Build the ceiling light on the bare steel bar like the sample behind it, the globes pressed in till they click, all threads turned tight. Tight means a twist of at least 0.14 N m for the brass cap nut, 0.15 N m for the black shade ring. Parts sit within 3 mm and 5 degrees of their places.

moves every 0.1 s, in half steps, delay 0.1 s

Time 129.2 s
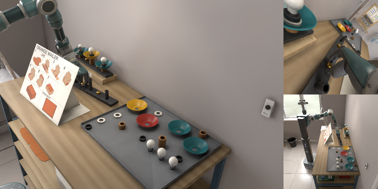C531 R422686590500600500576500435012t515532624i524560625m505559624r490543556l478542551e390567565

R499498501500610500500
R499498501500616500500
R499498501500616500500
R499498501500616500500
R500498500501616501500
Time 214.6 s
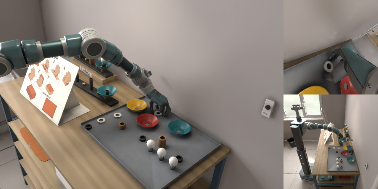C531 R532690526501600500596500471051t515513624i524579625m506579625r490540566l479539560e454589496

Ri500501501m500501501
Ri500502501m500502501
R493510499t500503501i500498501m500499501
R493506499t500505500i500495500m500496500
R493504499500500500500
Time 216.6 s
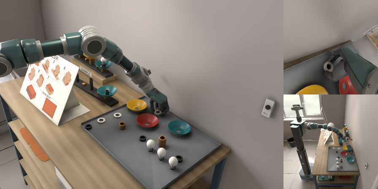C531 R531687527501600500596499472032t515520624i524566626m506567625r490540562l479539557e454586495

R451428514500504500500i500496499r500501498l500501498
R424446527500506500500
R407458536499506501500t500507499
R397464540499508501500t500508499i499496499r500501499l500500499
R393472541501508501500t500509499r500501498
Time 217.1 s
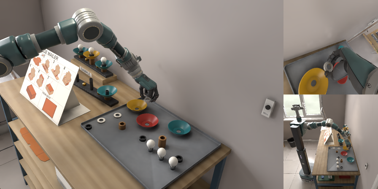C531 R515671533501600500595499468032t515519624i524566625m506567625r490541560l479541554e452569490

R393478541501508501500i499495499m500496499l500500498
R393480541499508501500
R392482540499508501500r500501499l500501499
R392488540500508503500
R392492540500508503500e506530514
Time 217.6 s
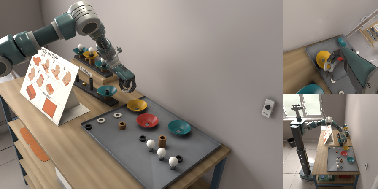C531 R487666544501600500592499461032t515519624i524565626m507566625r490542558l478541552e450563491

R399496539500508503500
R411498534501506501500
R435500524500504500500
R459500513500504500500t501507499i500497499m500497499
R479498505r500499501l501499501
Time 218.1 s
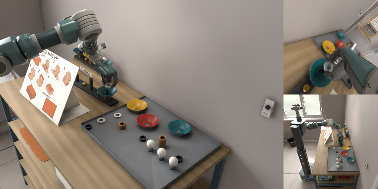C531 R465665553500600500590500456032t515519624i524565626m507566625r490543558l478541552e451571495

hold
hold
hold
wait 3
R501500496
hold
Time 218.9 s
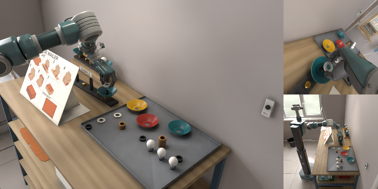C531 R463665554500600500589500455032t515519624i524566625m507567625r490542559l479540553e451572496

R500498497
hold
hold
R497508503493498499500
R496518507486498495500
R493530513479500493500
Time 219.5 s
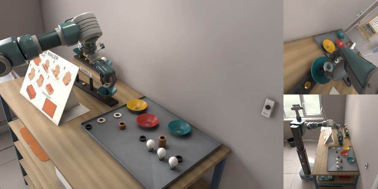C531 R463666554501600497590498456032t515519624i524566625m507567625r490542559l479540553e451574496

R493532513477500492500
R496530504483500495500
R499522496t501508499i499496499
R500510492t501507499
R500504489
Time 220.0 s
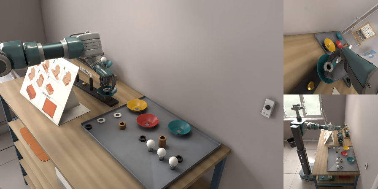C531 R463673556505598483589488456032t515519624i524565625m507566625r490542559l479540553e451593501

R501504490504500501500t500507499
R501504490509500503500i499497499r499500501l500500501
R501502490520500505500
R503502489527500507500
R501504490521502507500t500509499
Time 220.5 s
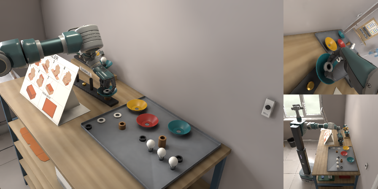C531 R463675555502600493590495456032t515519624i524565625m507566625r490541560l478540554e451586500

R500506494510502504500i500496500r500500499l500500499
R499506499t500510499r500501498
Rm499497499
Rt500507499i499497499m499498499
R499498496r500500501l501500500
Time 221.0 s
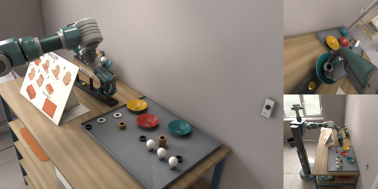C531 R463676555500600500589500455032t515519625i524565626m506566625r490542558l478540553e451580499

hold
R499504496l501500501
R499506496t500506499i500498499
R499506496t500502500i500499500m500499500l499500500
R497502497t500499500i500501500m500501500r500500499l500500499
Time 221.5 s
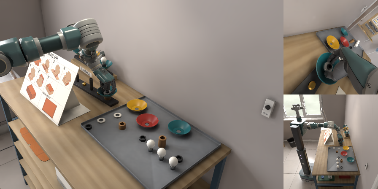C531 R463677555500600500589500455032t515519625i524565625m506566625r490542559l479540554e451580499

Rt500499500m500502500
R496498499t500498500i500502500m500503500
R496498499t500497500i500503500m500504500
R496498499t500494500i500508500m500509501r500500501l500500501
Rt500493500i500509500m500511501r500498503l500499504
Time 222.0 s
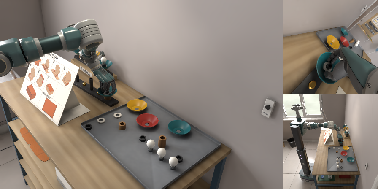C531 R463677555500600500589500455035t515518625i524568626m506568624r490542558l478540553e451581499

Rm500512501r500498504
Rt500493500m501511501r500498504l500500503
Rt500492500m501510501r500499503l501500502
Rt500491500m501509501r500500502l501500502
Rr500500502
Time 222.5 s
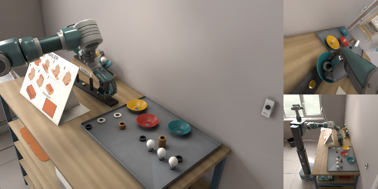C531 R462677555500600500589500455043t515518624i524577626m507576625r490539564l478540557e451581499

R499496499t500490500m500508501
R500484497t500489500r500500502l500500501
R503464489500504500500
R511448474500510500500t501504501i500498500m500499500
R526450453500520500500t502527497i499489498m499487498r500501498l501500499
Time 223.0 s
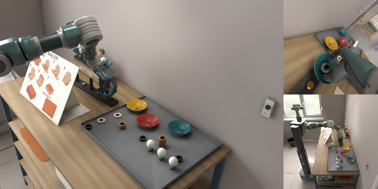C531 R464670553500600500588500452056t515509624i524576626m507583626r490540566l478539559e450574498

R541472429500530500500t504549486i498478494m499476493r500500497l501500497
R552488414500538500500t500499500i500502500m500499500r500501500l500500501
R555496409500540500500t499495501i500505501m500500501r500500501l500500501
R555498409500540500500t498475506i501514503m500510504r500500502
R554500410500540500500
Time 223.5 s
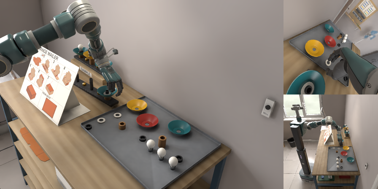C531 R475667534500600500571500429030t516527623i523571625m506573624r490540565l479539559e449562493

R554504410499538499500
R554512410499538499500
R554518410500540500500
R554518410500540500500
R554518410499540499500
